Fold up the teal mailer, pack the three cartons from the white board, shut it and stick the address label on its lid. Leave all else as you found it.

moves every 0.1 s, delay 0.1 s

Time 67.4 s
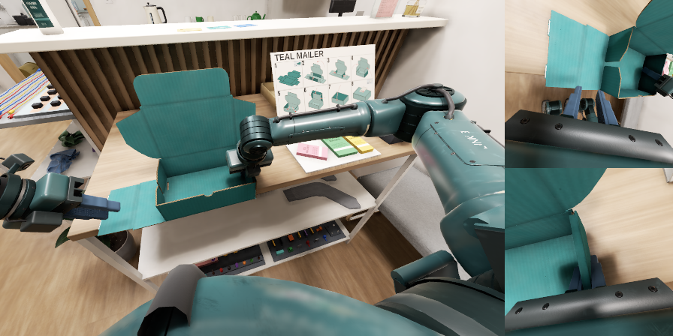C544 R494601347487590542595500530009e576541323 L425587303541583538584450519027e365542217 E482544

L501500500
hold
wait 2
L492509488504495496523
L484518477509491492500
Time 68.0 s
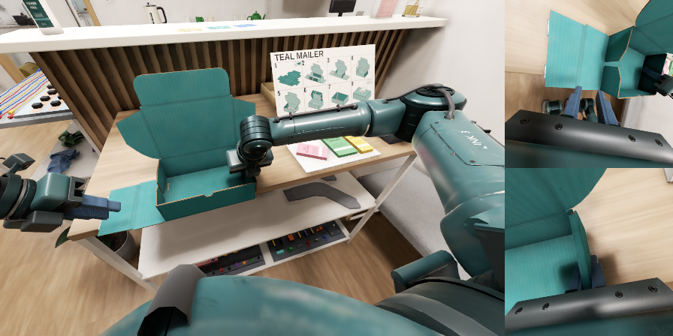C544 R494601347487590542595500530009e576541323 L425587303541583538585450519027e365542217 E482544

L480523471512489490500
L482525473512489490500
L485535481509492493500
L489546491505495497500
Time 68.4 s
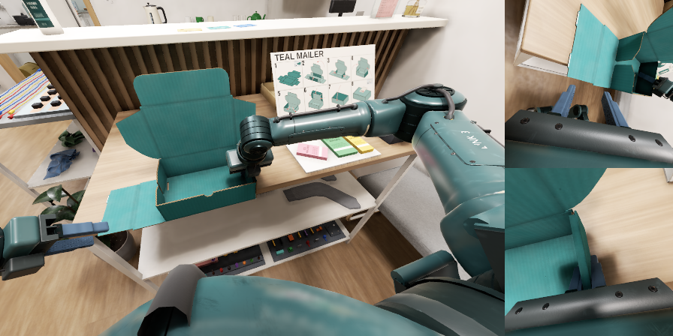C544 R494601347487590542595500530009e576541323 L418596293544570556574436522050e368540194 E482544

L491551501503497499500
L491545509
L489525520501499500500
L488502527
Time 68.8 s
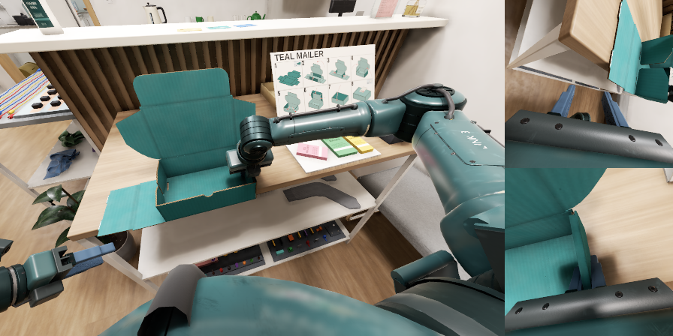C544 R494601347487590542595500530009e576541323 L413615292544565562571433522050e367543196 E482544

L492480520500499499500
L497467508501499497500
L502461503
L505462503501499499500
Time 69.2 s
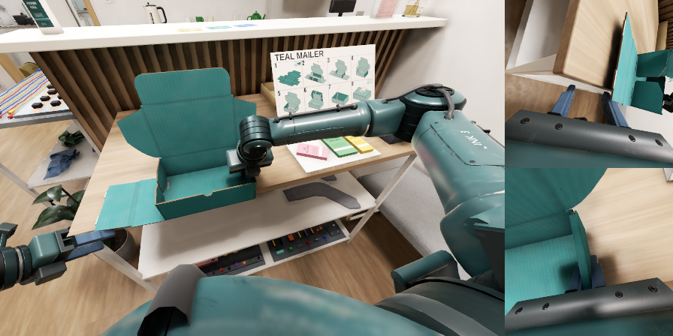C544 R494601347487590542596500529009e576541323 L410610300544564563569431522050e367544199 E482544

R500502499500498499500 L511463505502499499500
L516465506502499498500
L521468508
L524470510501499499500
